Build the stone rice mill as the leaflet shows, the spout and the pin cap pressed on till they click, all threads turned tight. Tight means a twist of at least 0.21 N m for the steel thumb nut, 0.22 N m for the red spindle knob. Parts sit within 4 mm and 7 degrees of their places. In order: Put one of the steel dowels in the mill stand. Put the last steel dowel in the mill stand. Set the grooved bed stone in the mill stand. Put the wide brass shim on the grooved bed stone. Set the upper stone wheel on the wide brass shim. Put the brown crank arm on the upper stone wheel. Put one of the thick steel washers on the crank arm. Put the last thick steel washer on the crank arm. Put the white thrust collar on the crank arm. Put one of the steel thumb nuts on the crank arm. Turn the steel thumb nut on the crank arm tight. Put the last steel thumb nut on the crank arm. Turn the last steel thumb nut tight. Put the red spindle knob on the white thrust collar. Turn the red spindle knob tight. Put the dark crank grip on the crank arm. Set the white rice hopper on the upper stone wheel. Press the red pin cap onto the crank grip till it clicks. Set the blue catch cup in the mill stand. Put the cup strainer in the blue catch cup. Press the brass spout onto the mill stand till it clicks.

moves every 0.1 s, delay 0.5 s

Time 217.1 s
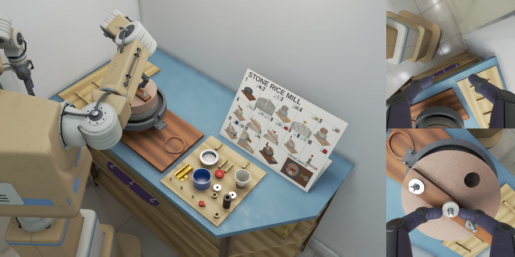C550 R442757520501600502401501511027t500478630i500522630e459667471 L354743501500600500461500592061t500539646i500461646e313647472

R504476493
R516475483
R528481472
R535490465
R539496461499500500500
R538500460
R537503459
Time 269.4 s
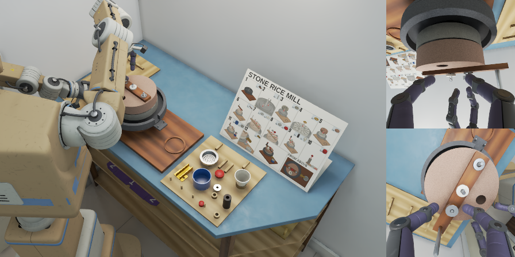C550 R445743526501600499467500406040t500471645i500528646e452662472 L422751509573554543450498587051t500534646i500466647e319686476

R540517463500508500500 L463494495495504515500
R536518463500508500500 L463495495495505515500
R534519461500508500500 L462494495495505515500
R532520459500508500500 L464495495495505514500
R531521458500508500500 L466495495495505514500
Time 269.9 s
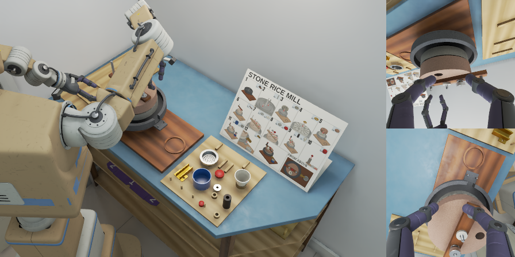C550 R471749514502600499453500412040t500471645i500528646e480662462 L406749507559573535456493590050t500534646i500467647e313672478

R530522457500508500500 L466495495494505514500e502481496
R529522457501507500500 L467495496494504514500
R528522457501507500500 L467495496494504514500
R527522458500507500500 L468496495494504514500
R528523459500508501500 L468496496493504513500
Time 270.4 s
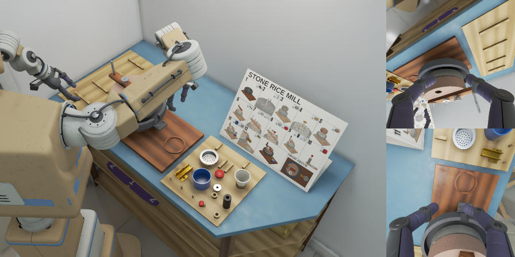C550 R490759494501600499441500419040t500471645i500528646e501668445 L387747505540588524466491594050t500534646i500467647e309662477

R529523460501507501500 L469496496493504512500
R530522462501507500500 L469496496494504512500
R528519467501505499500 L472496496495503510500
R524516473500504500500 L475497496496502507500
R517510481500503500500 L481498497498501504500
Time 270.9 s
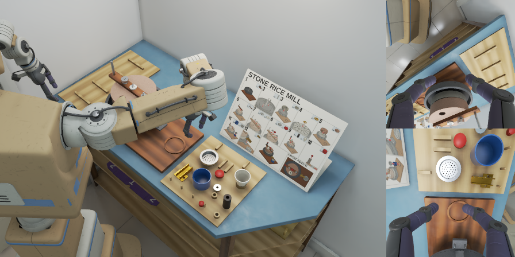C550 R507774470500600499430500429040t500471645i500528646e512676425 L368745502517598510476494597050t500534646i500467647e309654475

R510505488 L487498498499501503500
R504502494 L493498498
hold
R499498499
hold
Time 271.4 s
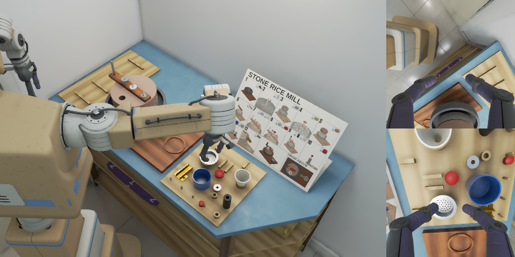C550 R521784455500600500423500436040t500471645i500528646e515679412 L355744501503600501481499598050t500534646i500467647e309651474

B501501497
B504504486
B509509469
B513512454
B514513449
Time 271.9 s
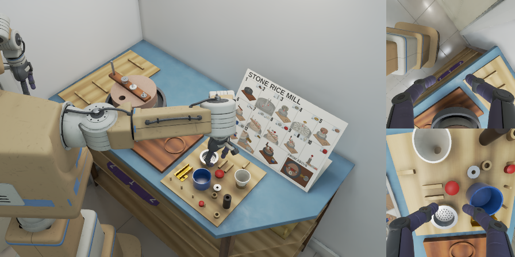C550 R523785454500600500423500436040t500471645i500528646e515680412 L353744501501600501482499598050t500534646i500467647e309651474

B513512455
B508509471
hold
hold
hold
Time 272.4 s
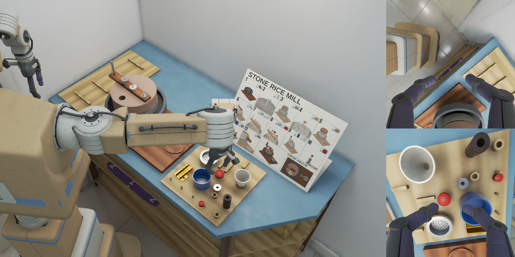C550 R524785439500600500415500447040t500471645i500528646e512680400 L362744508501600501496500600050t500534646i500467647e314651486

hold
hold
hold
hold
hold
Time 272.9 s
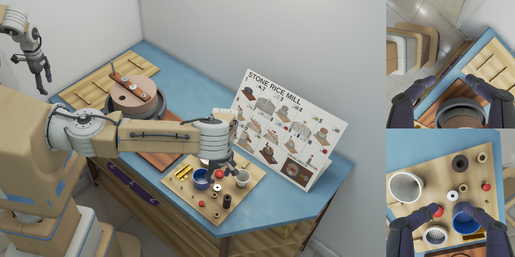C550 R524785435500600500413500450040t500471645i500528646e509680394 L365744509501600501499499600050t500534646i500467647e317651491

R497507497500501500500
R495515496500502500500
R496516497
R497512499
R498506499
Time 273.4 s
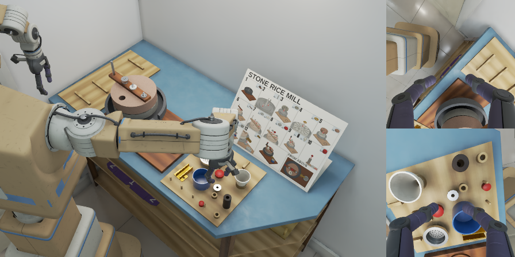C550 R524785435500600500413500450040t500471645i500528646e510680395 L365744510501600501499499600050t500534646i500467647e317651491

hold
hold
hold
hold
hold
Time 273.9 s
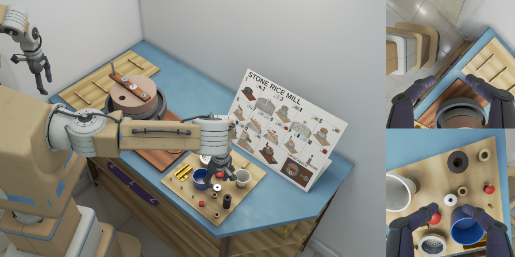C550 R523792434500600500413500451040t500471645i500528646e509682398 L365744510501600501499499600050t500534646i500467647e317651491

R499498500
R500498501
hold
R499498499
hold
R498499499
R498508499e499507507
R498517498e498511509
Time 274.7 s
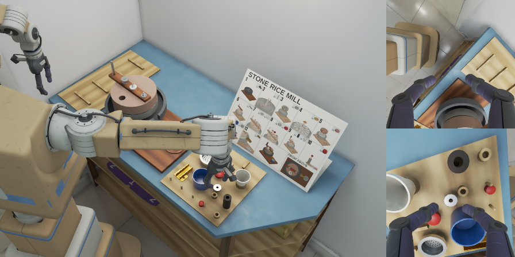C550 R523792435500600500413500451040t500471645i500528646e509682398 L365744510501600501499499600050t500534646i500467647e317651491

R498519498e498513511
R498515499
R498508499
hold
hold
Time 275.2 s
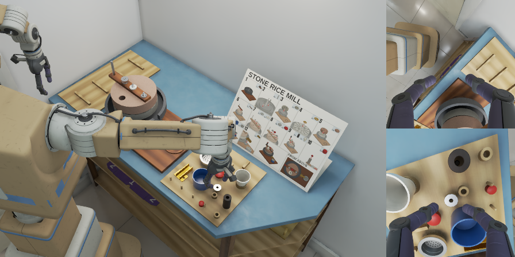C550 R523796434500600500413500451040t500471645i500528646e509684400 L365744510501600501499499600050t500534646i500467647e317651491

Rt500505500i500495500
Rt500511500i500488500
Rt500511500
hold
Rt500502499i500494498
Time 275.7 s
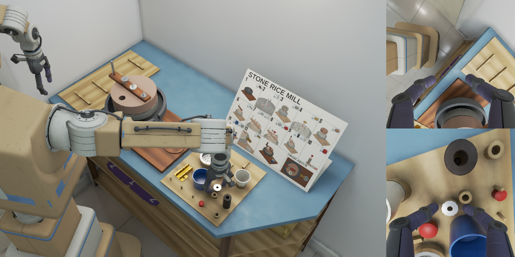C550 R522801434500600500413500451040t500471645i500528646e509686402 L365744510501600501499499600050t500534646i500467647e316651491

Rt500508496i500484493
Rt500514493i500476489
Rt500515494i500479491
Rt500516494i500478491
hold
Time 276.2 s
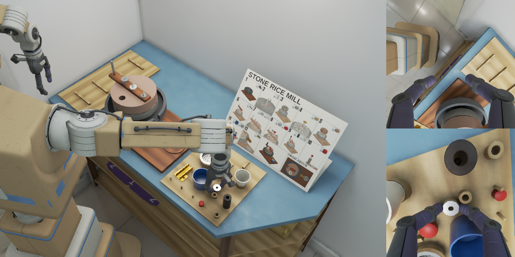C550 R522801434500600500413500451024t500480646i500521647e509686402 L365744510501600501499499600050t500534646i500467647e317651491

hold
R499483500499497500500 L507500499501499498500
R499467501498492500500 L516501499503498495500
R497460504496487501500 L522502498504496492500
R495460508495483502500 L525502498505495490500
R490462514494481502500 L526502498506494489500
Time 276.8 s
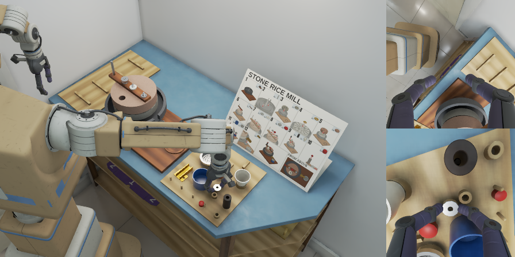C550 R522800434500600500413500451022t500480645i500519646e509686402 L365744510501600501499499600050t500534646i500467647e317651491

R486465519495480502500 L526502498506494488500
R481470524496480503500 L523503498505493488500
R476472528497480503500 L524502499505493488500
R472473532499480503500 L524502498504493488500
R469475534500481502500e494489532 L524502498504493488500
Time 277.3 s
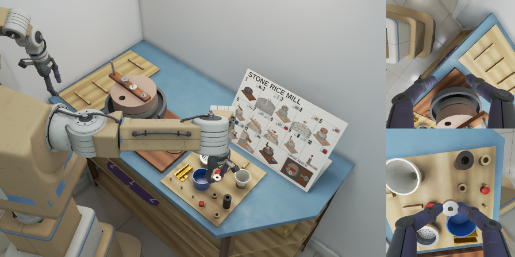C550 R520781439499600493429494430022t500480645i500519646e509680400 L378745510516598510490492599050t500534646i500467647e318654492

R466476536501481502500e490484535 L525503498504493488500
R463477538502481502500e487484537 L526503499503493488500
R463479539502482502500e486483537 L526503499503493488500e508515500
R462479539503483501500e483483537 L527503498503494487500e508516500
R462479539504483501500e481484536 L528502498503494487500e509517499
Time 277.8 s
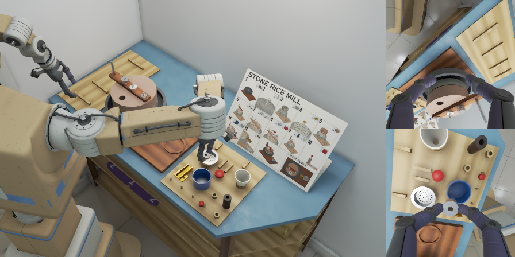C550 R509769453498599490456490411022t500480645i500519646e508676412 L391747510532593519476488596050t500534646i500467647e318660493

R461480538503483501500e479488535 L527504498503494487500e510518498
R460480539503483501500e475489535 L528503499503494487500e509520499
R460481538504484501500e473489534 L527503499503495486500e509522498
R460481538504484500500 L527503499503495486500
R460481537503484500500 L524504498503496487500
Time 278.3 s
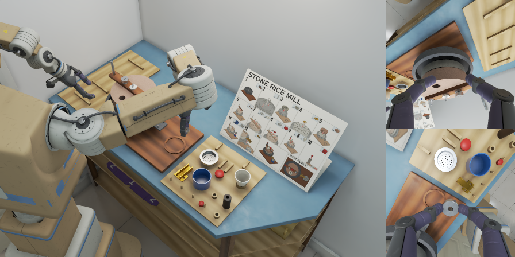C550 R488757476499600494491494401022t500480645i500519646e500667430 L408749510550581530461491592050t500534646i500467647e322667493

R460481538502482500500e459486533 L519504498503496488500
R460483537502481500500e455486531 L514505498502497489500
R466487530502483499500 L506508499502498492500
R474493523501485499500 L502511499501499495500
R486501512501489500500 L500511498
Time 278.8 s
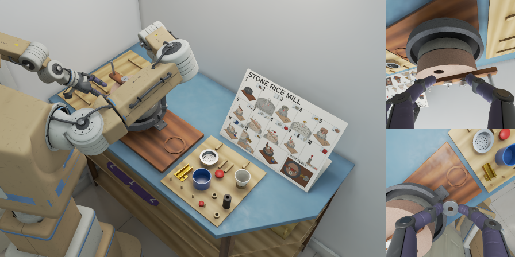C550 R469749494499600498518498402022t500480645i500519646e486661448 L421751510563568538452496588050t500534646i500467647e327678492

R494506504501493500500 L500509498
R498505499 L499506498
hold
R499499499500500500500 L498502500500500500500i500499500
hold
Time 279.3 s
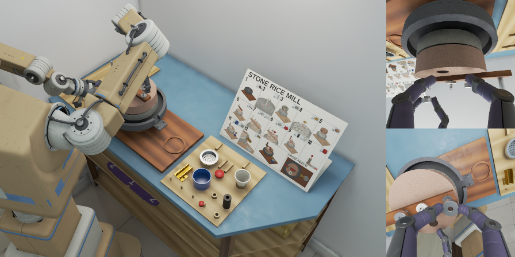C550 R454745509500600500546500411022t500480645i500519646e468657459 L426757510569559541449500586050t500534646i500467647e328686491

Lt500499500
hold
hold
R499499498
hold
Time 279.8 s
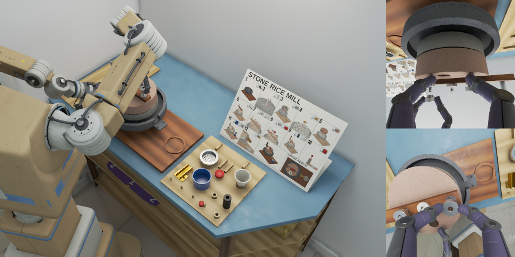C550 R454746509500600500547500412022t500480645i500519646e467658459 L426757510570558542448500586050t500533646i500467647e328687491

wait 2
R499500498
R499502498
R499503498500500499500
R499504498
R499504498
R499504499
R499498499 L499499499500500500500
Li500501500
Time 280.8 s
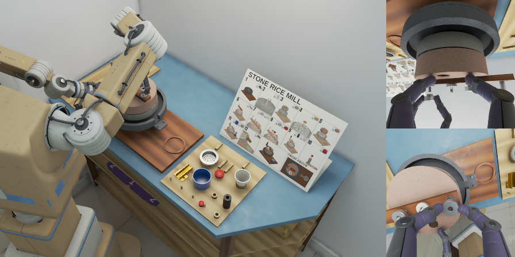C550 R454748509500600500547500412022t500480645i500519646e468658460 L426757510570558542448500586050t500533646i500467647e328687491

Lt500501500
hold
R499498498
hold
R498498498
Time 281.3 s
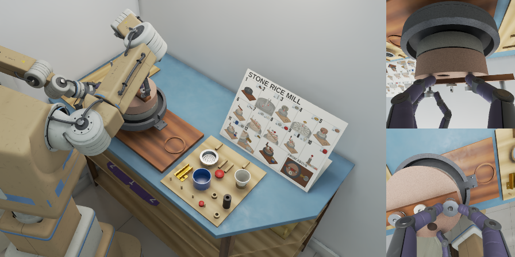C550 R454749509501600500547500412022t500480645i500519646e468659460 L426757510570558542448500586050t500533646i500467647e328687491

R498494499
R498492499
R498493498
R498497498
hold
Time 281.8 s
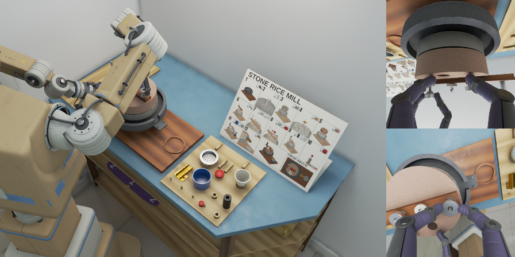C550 R454749509501600500547500412022t500480645i500519646e468659460 L426757510570558542448500586050t500534646i500467647e328687491

hold
Lt500499500
R499501498501500499500
R499503499 Li500499500
R499504499
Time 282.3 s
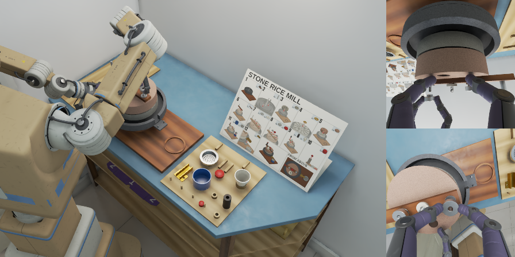C550 R454747509501600500547500412022t500480645i500519646e467658459 L426757510570558542448500586050t500534646i500467646e328687491

R499504499
R498504498
R499498498 L499498499500500500500
hold
hold
hold
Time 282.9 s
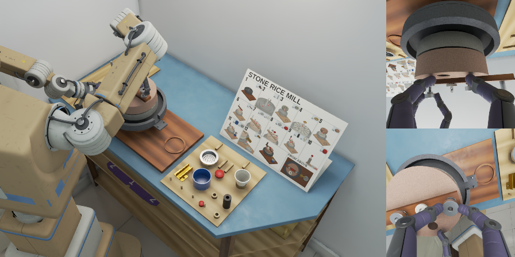C550 R454749509502600501547500412022t500480645i500519646e468659460 L426757510570558542448500586050t500533646i500467646e328687491

R498498499
hold
hold
R498495499
R498492499
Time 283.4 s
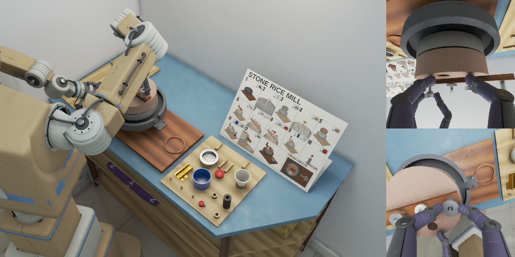C550 R454749509502600501547500412022t500480645i500519646e468659460 L426757510570558542448500586050t500533646i500467646e328687491

R498493498
hold
R499498498
hold
hold
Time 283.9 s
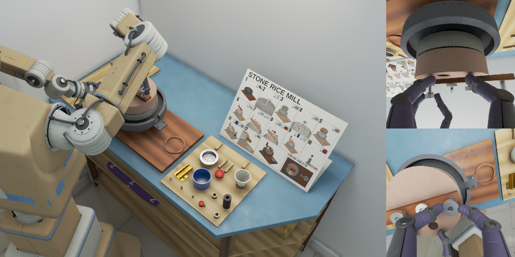C550 R454747509502600501547500412022t500480645i500519646e468658459 L426757510570558542448500586050t500533646i500467646e328687491

R500500499500500499500
R500502499
R500503499 L498499499
R500504498
R499504498
R498504498 Lt500501500
R499498498
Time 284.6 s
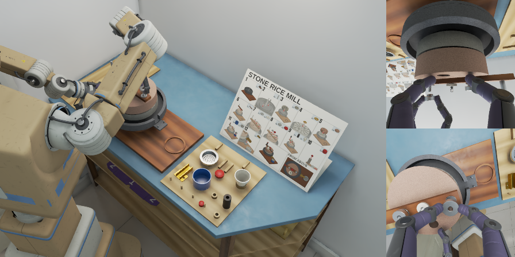C550 R454747509502600501547500412022t500480645i500519646e467658460 L426757510570558542448500586050t500533646i500467646e328687491

R498497499
hold
Li500501500
hold
hold
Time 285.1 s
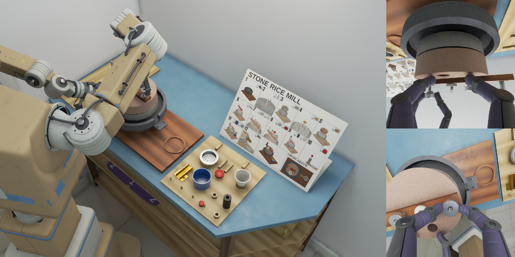C550 R454749509502600501547500412022t500480645i500519646e468659460 L426757510570558542448500586050t500534646i500467646e328687491

R498495498
R498492498
R498493498
hold
hold
